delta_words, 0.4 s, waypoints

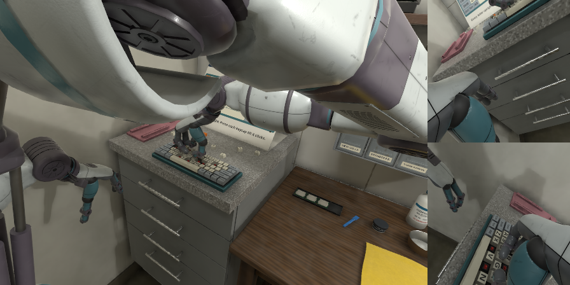R -47 430 715, 10 99 -8, -76 13 63, 9, tips 24 37 133, 26 78 134, 9 54 92. L -314 551 602, -1 100 2, -36 2 -93, 119, tips 22 14 152, 30 -130 154, 6 -130 154. Base. Camera 1332, 3 47 88, 100 -7 0

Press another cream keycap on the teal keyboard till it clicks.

R right 1 up 20 away 24 tipaway 0 open 1t500500500i499501503m500500500 L right 1 up 1 away 1t500500500m500500500 B500500500
